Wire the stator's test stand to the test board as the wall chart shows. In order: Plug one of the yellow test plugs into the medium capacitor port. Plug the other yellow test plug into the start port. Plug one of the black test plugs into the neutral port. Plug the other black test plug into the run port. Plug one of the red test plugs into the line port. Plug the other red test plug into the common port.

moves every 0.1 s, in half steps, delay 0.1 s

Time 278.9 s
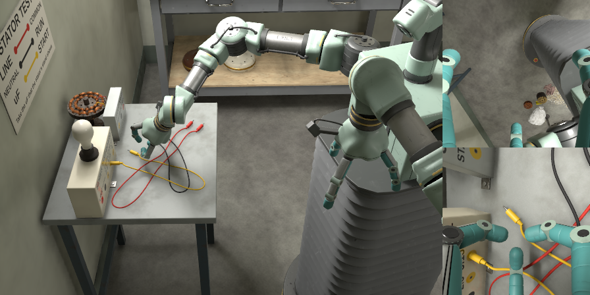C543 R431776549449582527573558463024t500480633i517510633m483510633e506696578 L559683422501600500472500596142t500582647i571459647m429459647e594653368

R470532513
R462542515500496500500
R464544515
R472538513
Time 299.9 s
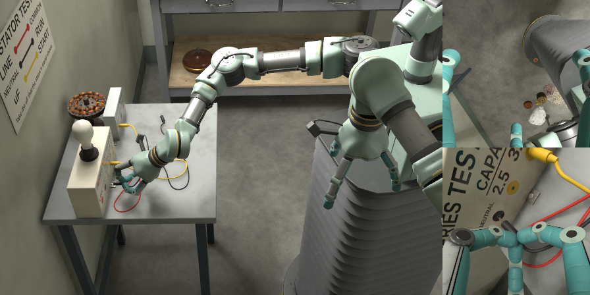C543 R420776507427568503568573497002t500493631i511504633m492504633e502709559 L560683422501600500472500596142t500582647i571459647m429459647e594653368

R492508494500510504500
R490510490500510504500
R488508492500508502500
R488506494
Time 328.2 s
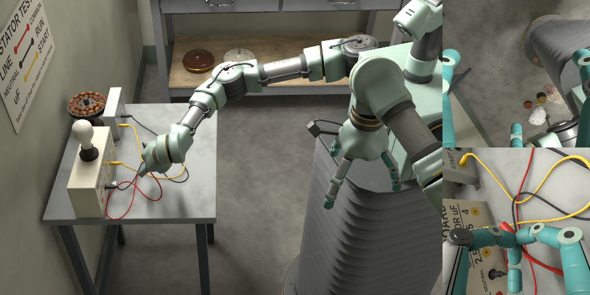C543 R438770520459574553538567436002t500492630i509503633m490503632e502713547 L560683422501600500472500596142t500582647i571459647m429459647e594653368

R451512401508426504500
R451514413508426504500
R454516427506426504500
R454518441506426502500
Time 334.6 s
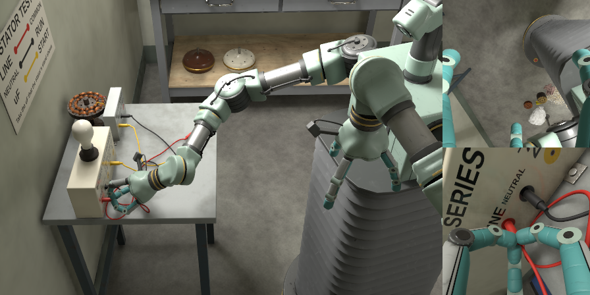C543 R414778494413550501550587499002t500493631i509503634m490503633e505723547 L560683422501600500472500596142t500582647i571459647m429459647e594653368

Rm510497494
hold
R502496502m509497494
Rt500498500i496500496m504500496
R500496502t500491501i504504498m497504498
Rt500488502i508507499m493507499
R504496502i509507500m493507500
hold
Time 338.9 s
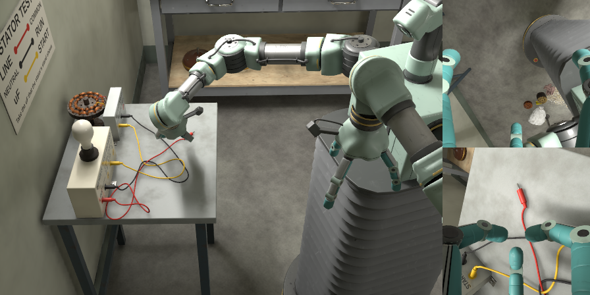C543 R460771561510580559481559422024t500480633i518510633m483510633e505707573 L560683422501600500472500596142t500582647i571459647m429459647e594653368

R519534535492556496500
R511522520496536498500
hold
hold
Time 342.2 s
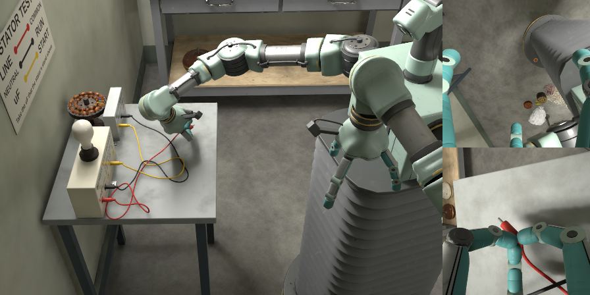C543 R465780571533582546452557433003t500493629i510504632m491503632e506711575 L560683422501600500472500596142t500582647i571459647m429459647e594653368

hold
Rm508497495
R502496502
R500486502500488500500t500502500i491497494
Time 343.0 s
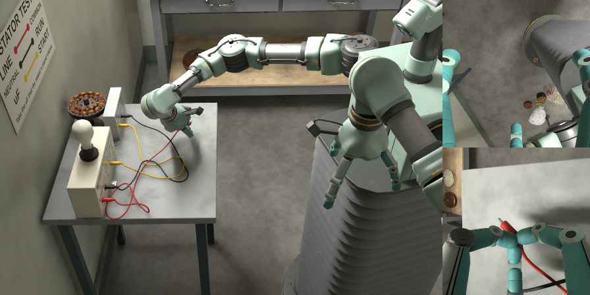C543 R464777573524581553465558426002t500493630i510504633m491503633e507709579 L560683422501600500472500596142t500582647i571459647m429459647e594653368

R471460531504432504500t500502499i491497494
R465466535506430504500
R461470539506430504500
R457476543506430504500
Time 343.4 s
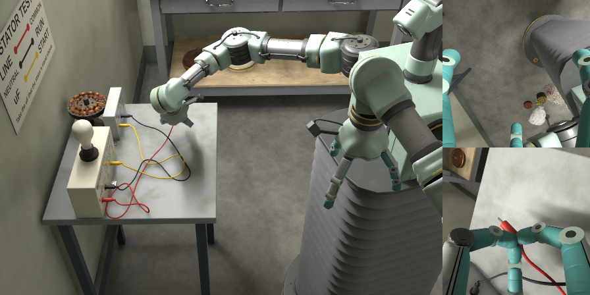C543 R457771578501580560493560420002t500493630i510504633m491503633e510709587 L560683422501600500472500596142t500582647i571459647m429459647e594653368

R455480547506430502500
R451484549506430504500
R450488552506428504500
R448492552506428504500
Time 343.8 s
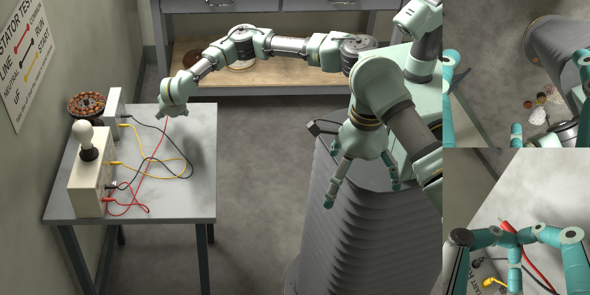C543 R449769586478579558522562424002t500493630i510504633m491503633e516711596 L560683422501600500472500596142t500582647i571459647m429459647e594653368

R446496552506428504500
R444500552506428504500
R443504550506428504500
R443508548506428504500
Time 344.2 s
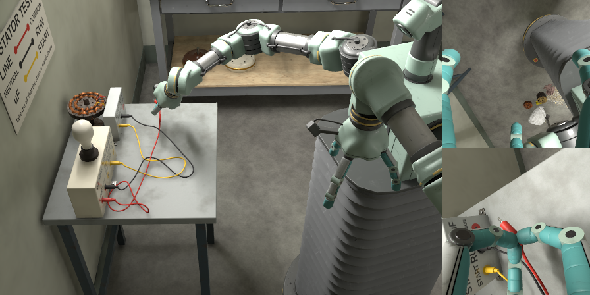C543 R439770593456577547548564440002t500493630i510504633m491503633e523712605 L560683422501600500472500596142t500582647i571459647m429459647e594653368

R445512546506428504500
R445514542506428504500
R447516536506428504500
R449518530506428504500
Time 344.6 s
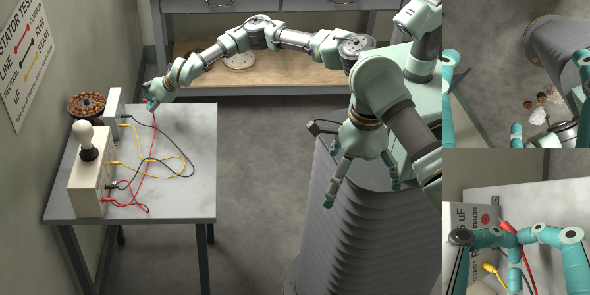C543 R430772600441575529566566464002t500493630i510504633m491503633e528712611 L560683422501600500472500596142t500582647i571459647m429459647e594653368

R453520525504430504500
R461518519504440504500
R468512513502452504500
R482506507502470504500
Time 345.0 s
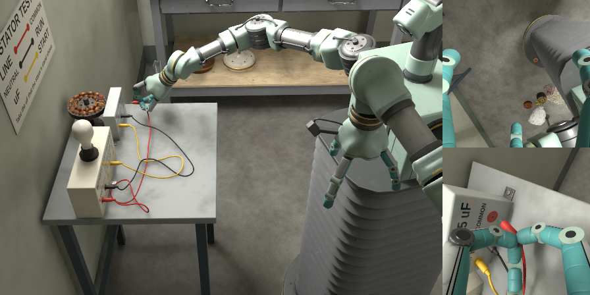C543 R423776602433574509573567489002t500493630i510504633m491503633e529713612 L559683422501600500472500596142t500582647i571459647m429459647e594653368

hold
hold
R502496498
hold
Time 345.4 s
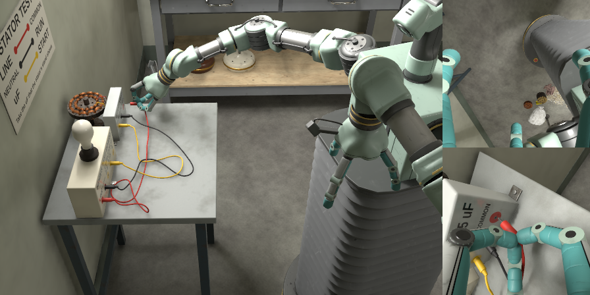C543 R421777603432573505573568494002t500493630i510504633m491503633e528713611 L559683422501600500472500596142t500582647i571459647m429459647e594653368

hold
hold
hold
R502494496
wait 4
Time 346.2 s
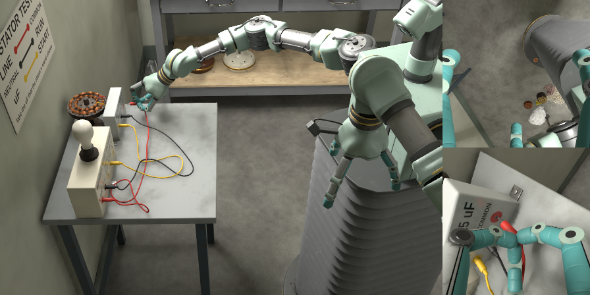C543 R421776602432573505573568494002t500493630i510504633m491503633e528713611 L559683422501600500472500596142t500582647i571459647m429459647e594653368

R498502496502496504500
R494506492502494508500
R492510492
R490508492
R490506492
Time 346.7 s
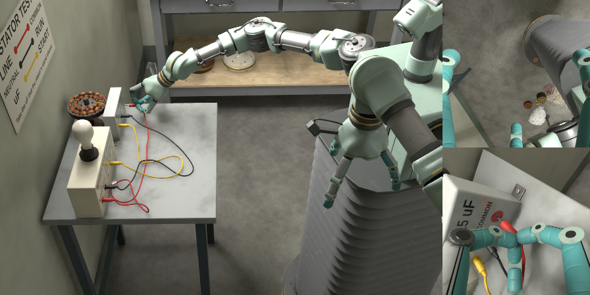C543 R419778602430571504571570497002t500493630i510504633m491503633e528715610 L559683422501600500472500596142t500582647i571459647m429459647e594653368

R490506490
R492504492
R492500496500500502500
R494496500500498508500
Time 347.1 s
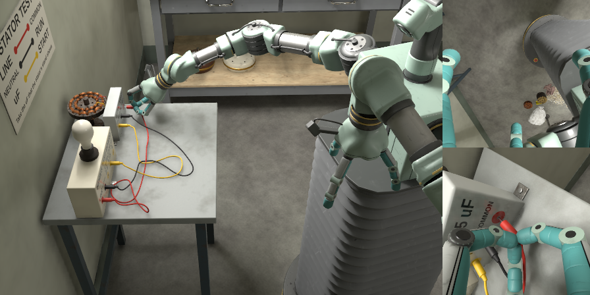C543 R418779601429571504571571497002t500493630i510504633m491503633e526716608 L559683422501600500472500596142t500582647i571459647m429459647e594653368

R494492502500496514500
R494492502501494520500m509497494
R492490502501494522500
hold
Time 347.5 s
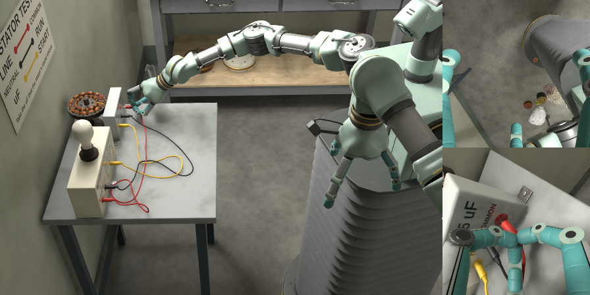C543 R416779601424565502565576499002t500493630i510504633m491503633e528717609 L560683422501600500472500596142t500582647i571459647m429459647e594653368

R498492500
hold
Ri491496494
hold
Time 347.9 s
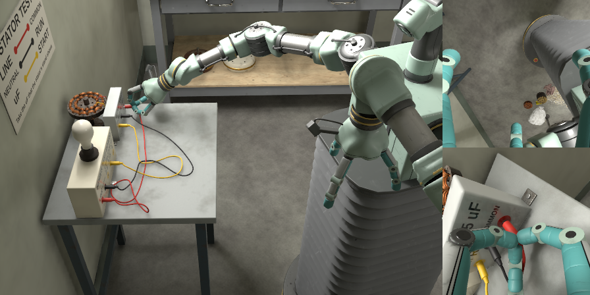C543 R416778601422562501562578500002t500494630i510504633m491504633e528718610 L560683422501600500472500596142t500582647i571459647m429459647e594653368

hold
R494496498499500518500
R488496498499500530500
R482496499499500530500
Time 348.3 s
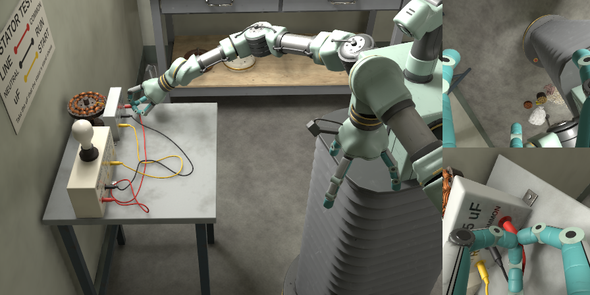C543 R416778602418557502557582499002t500494630i510504633m491504633e530720610 L560683422501600500472500596142t500582647i571459647m429459647e594653368

R476494497
R472494495
R474496495
R474494497i492496496m509496496
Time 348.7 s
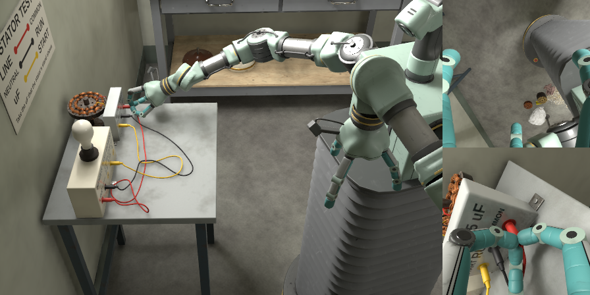C543 R414778601414551501551586499003t500495629i510505632m490506632e530724609 L560683422500600500472500596142t500582647i571459647m429459647e594653368

R474492499t500499502i493497498m507496498
R474494503
R476498505
R486500502i494495498
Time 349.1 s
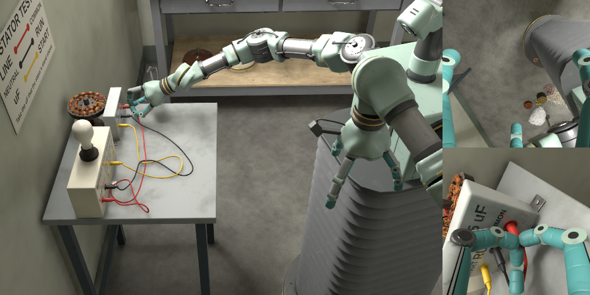C543 R414778601414551501551586500004t500495629i509507631m489507631e529723608 L561683422500600500472500596142t500582647i571459647m429459647e593653368

R494498498
R502498498
R506498498t500498501
R510496498
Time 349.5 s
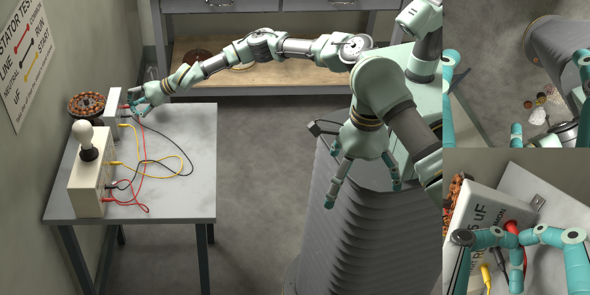C543 R414778601414551501551586499003t500494630i510505632m490505632e530724609 L559683422501600500472500596142t500582647i571459647m429459647e593653368

R512494498
R510494498500500502500t500501500i492497496m508496496
Rt500502499i491497495m509496495
Ri490497494m509497494
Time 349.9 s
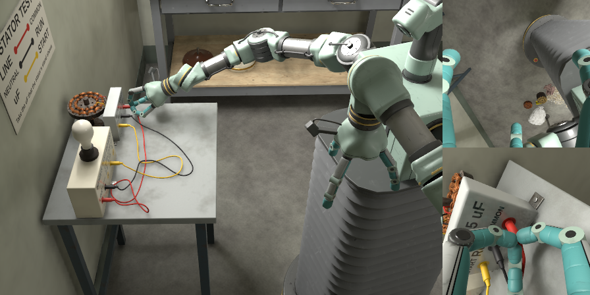C543 R415778601414550501550586499002t500493631i510503633m491503633e532724611 L559683422501600500472500596142t500582647i571459647m429459647e594653368

Rt500503499
Rt500503498m510497493
R504494498i490497493
Rt500503498m510496493
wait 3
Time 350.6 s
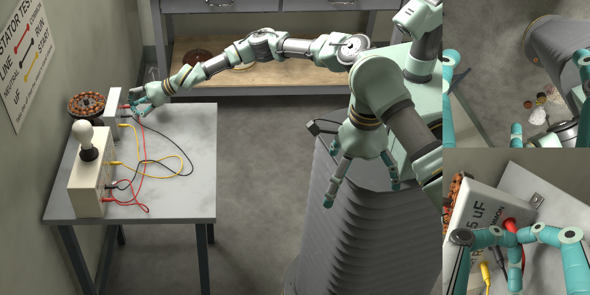C543 R415778601413550501550587499002t500493631i510503634m491503633e532724611 L559683422501600500472500596142t500582647i571459647m429459647e594653368

R504496500
R502496500t500501499i492498495m508498495
Rt500494500i499502497m500502497
R506494498t500488502i506506499m494506499
R512486498500500496500t500488502i507507499m492507499
R524476497500500490500i507505500m492507500
R534456499499500480500m494505500
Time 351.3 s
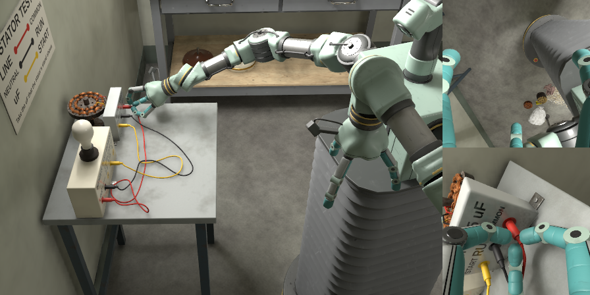C543 R416778601414551501551586499019t500482633i515509632m485508632e532723612 L559683422501600500472500596142t500582647i571459647m429459647e594653368

R546436499501500472500t500497500i503502501m496503501
R560412498501500470500t500490500i509505500m491505500
R572394496499500472500t500488501i510506500m491505500
R584380495499498480500
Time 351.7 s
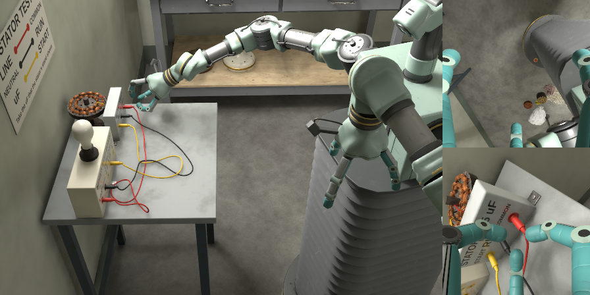C543 R422768601421562502562579499035t500474633i521513632m478513632e536711618 L559683422501600500472500596142t500582647i571459647m429459647e594653368

R590378495t500496499
R588388497t500499499
R576406498
R552436496500500500500
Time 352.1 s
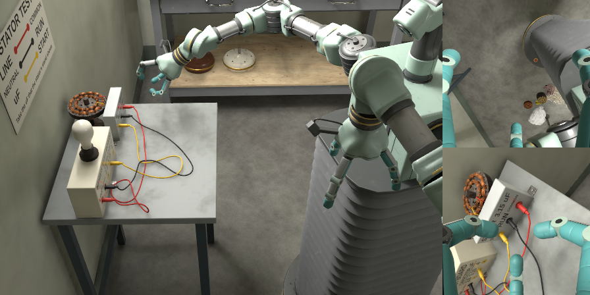C543 R436751601426567501567574499048t500468632i527516632m473516632e546702627 L560683422501600500472500596142t500582647i571459647m429459647e594653368

R528464497
R512484498
hold
hold
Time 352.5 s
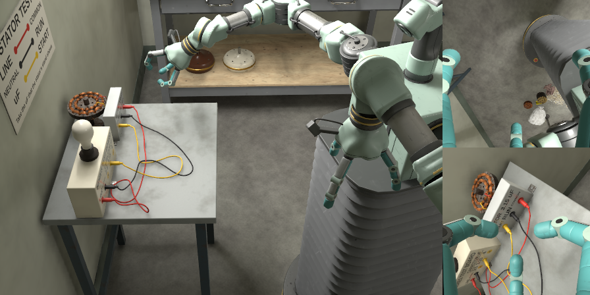C543 R440745601426567501567574499048t500468633i527516632m472516632e549700628 L559683422501600500472500596142t500582647i571459647m429459647e594653368

hold
hold
hold
hold
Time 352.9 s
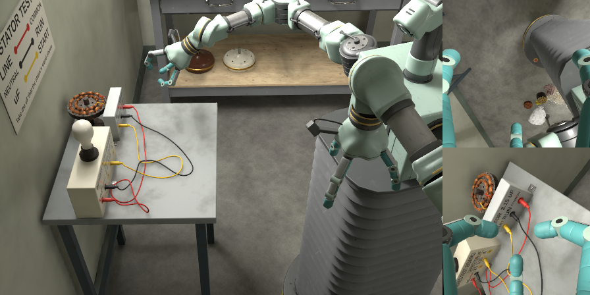C543 R440745601426567501567574499048t500468633i527516632m472516632e549700628 L560683422501600500472500596142t500582647i571459647m429459647e594653368

hold
hold
hold
hold
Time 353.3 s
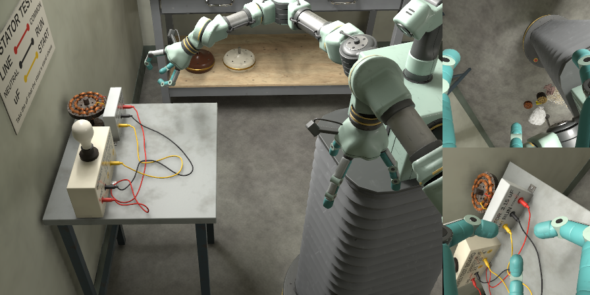C543 R440745601426567501567574499048t500468633i527516632m472516632e549700628 L559683422501600500472500596142t500582647i571459647m429459647e594653368

hold
hold
hold
hold
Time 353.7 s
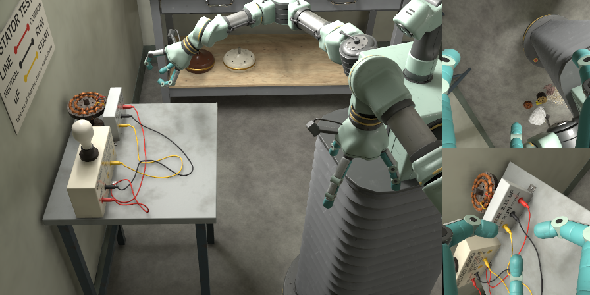C543 R440745601426567501567574499048t500468633i527516632m472516632e549700628 L559683422501600500472500596142t500582647i571459647m429459647e594653368

done
